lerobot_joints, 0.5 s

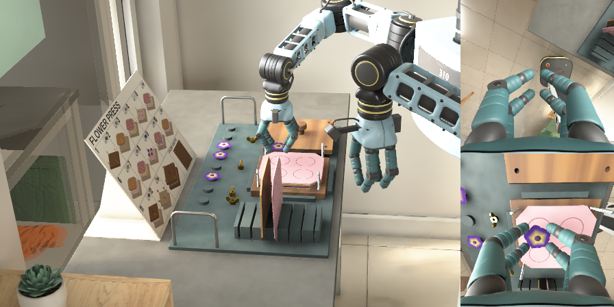R joints 99 82 -111 123 -98 82 67, 374 -341 96, -2 -6 -100, -90 43 -1, 24, tips 19 -19 131, 19 21 131, -19 22 131, -19 -21 131. L joints 114 66 -87 115 -70 108 -37, 392 261 316, 0 0 -100, 0 -100 0, 8, tips 19 12 131, 19 -12 131, -19 -12 131, -19 12 131. Torso joints 688. Base. Camera 931 1372 1028, -21 -86 -47, -96 27 -5
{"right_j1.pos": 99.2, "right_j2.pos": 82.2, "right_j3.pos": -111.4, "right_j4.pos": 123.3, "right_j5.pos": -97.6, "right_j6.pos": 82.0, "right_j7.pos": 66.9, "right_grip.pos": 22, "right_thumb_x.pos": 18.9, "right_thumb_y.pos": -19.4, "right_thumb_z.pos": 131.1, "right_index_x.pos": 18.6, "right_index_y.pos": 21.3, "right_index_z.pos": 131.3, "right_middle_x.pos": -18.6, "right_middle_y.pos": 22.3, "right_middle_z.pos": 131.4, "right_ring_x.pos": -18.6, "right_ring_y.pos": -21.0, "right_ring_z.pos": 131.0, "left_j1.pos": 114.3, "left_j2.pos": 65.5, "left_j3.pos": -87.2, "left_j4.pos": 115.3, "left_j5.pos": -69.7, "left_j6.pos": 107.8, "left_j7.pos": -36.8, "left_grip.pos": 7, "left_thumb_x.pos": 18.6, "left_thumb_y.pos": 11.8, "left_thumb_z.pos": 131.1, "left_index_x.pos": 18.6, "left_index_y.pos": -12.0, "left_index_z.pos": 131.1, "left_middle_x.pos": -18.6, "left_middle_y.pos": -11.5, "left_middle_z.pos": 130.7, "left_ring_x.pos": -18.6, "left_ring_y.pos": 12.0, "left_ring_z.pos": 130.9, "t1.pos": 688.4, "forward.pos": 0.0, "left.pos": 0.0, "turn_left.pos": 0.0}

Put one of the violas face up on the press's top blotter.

{"right_j1.pos": 98.6, "right_j2.pos": 81.5, "right_j3.pos": -113.0, "right_j4.pos": 123.2, "right_j5.pos": -98.3, "right_j6.pos": 79.9, "right_j7.pos": 67.6, "right_grip.pos": 8, "right_thumb_x.pos": 18.8, "right_thumb_y.pos": -16.5, "right_thumb_z.pos": 130.7, "right_index_x.pos": 18.6, "right_index_y.pos": 17.6, "right_index_z.pos": 130.3, "right_middle_x.pos": -18.6, "right_middle_y.pos": 18.6, "right_middle_z.pos": 130.5, "right_ring_x.pos": -18.6, "right_ring_y.pos": -18.8, "right_ring_z.pos": 131.0, "left_j1.pos": 114.2, "left_j2.pos": 65.6, "left_j3.pos": -87.2, "left_j4.pos": 115.3, "left_j5.pos": -69.7, "left_j6.pos": 107.7, "left_j7.pos": -36.8, "left_grip.pos": 7, "left_thumb_x.pos": 18.6, "left_thumb_y.pos": 11.7, "left_thumb_z.pos": 131.1, "left_index_x.pos": 18.6, "left_index_y.pos": -12.4, "left_index_z.pos": 131.2, "left_middle_x.pos": -18.6, "left_middle_y.pos": -11.6, "left_middle_z.pos": 131.2, "left_ring_x.pos": -18.6, "left_ring_y.pos": 11.6, "left_ring_z.pos": 131.2, "t1.pos": 688.7, "forward.pos": 0.0, "left.pos": 0.0, "turn_left.pos": 0.0}
